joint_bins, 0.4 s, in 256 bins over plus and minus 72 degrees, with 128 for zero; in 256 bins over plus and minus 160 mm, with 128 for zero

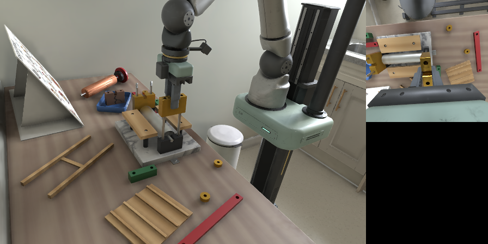R joints 4 20 15 104 -7 57 14, 519 72 185, 0 -1 -100, 0 100 -1, 22. Torso joints 499. Base. Camera 851 637 506, -48 -72 -50, -86 51 8

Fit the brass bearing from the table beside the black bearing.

128 129 128 129 128 127 128 0 128 128 128 128
